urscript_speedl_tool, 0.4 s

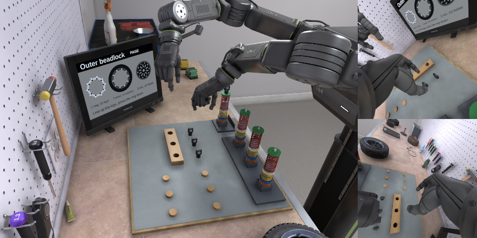R -2 349 693, 17 98 -6, -32 0 -95, 28, tips 13 11 104, 13 68 105, 5 36 62, -8 34 55, -18 33 50. L 96 458 741, -2 100 2, 99 1 15, 28, tips 13 -12 105, 13 -67 106, 5 -36 62, -9 -35 53, -19 -33 48. Base. Camera 601, 2 57 82, 100 -3 0

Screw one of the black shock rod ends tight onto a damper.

speedl(in_tool([0.000, 0.000, 0.000, 0.00, 0.00, 0.00]), a=5) # right
rq_move(165) # right
set_thumb([0.000, 0.000, 0.000]) # right
set_index([0.000, 0.000, 0.000]) # right
set_middle([0.000, 0.000, 0.000]) # right
set_ring([0.000, 0.000, 0.000]) # right
set_little([0.000, 0.000, 0.000]) # right
speedl(in_tool([0.024, -0.044, 0.157, 0.01, -0.05, -0.05]), a=5) # left
rq_move(167) # left
set_thumb([0.000, 0.000, 0.000]) # left
set_index([0.000, 0.000, 0.000]) # left
set_middle([0.000, 0.000, 0.000]) # left
set_ring([0.000, 0.001, 0.003]) # left
set_little([-0.001, 0.000, 0.002]) # left
set_base([0.000, 0.000, 0.000])
